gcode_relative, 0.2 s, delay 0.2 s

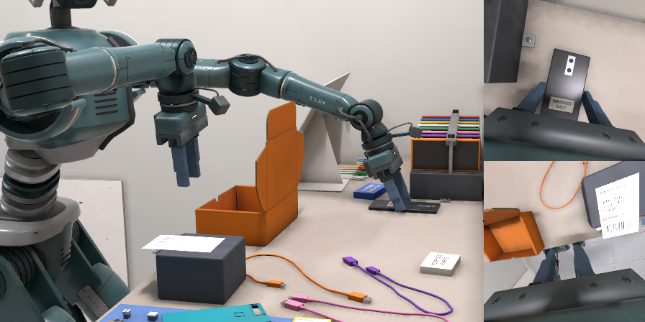R 317 -194 161, 4 16 -99, -21 -96 -16, 35. L 703 204 15, 38 -9 -92, -22 -98 0, 71. Base. Camera 617 -1457 432, -16 97 -19, 99 15 -3

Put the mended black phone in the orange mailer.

T2 G91 G1 X-23.0 Y4.1 Z43.0 A0.0 B0.0 C0.0 S61.0
